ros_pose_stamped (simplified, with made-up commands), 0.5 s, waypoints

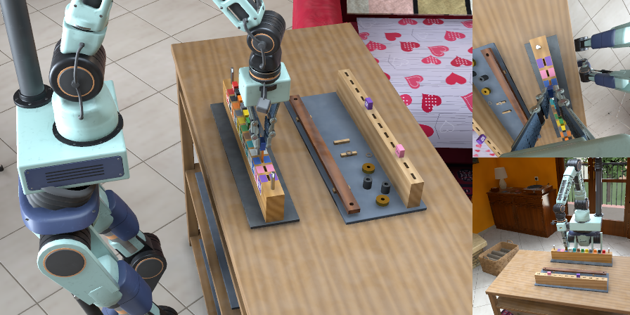R 394 -74 148, 1 11 -99, -100 1 0, 11. Base. Camera 57 -1341 1169, 17 76 -63, 97 -23 -1
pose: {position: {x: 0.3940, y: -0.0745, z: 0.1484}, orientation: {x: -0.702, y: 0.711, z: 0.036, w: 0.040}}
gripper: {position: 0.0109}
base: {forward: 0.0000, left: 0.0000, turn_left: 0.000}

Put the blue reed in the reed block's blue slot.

pose: {position: {x: 0.3945, y: -0.0745, z: 0.1112}, orientation: {x: -0.701, y: 0.711, z: 0.036, w: 0.040}}
gripper: {position: 0.0081}
base: {forward: -0.0001, left: 0.0000, turn_left: 0.000}
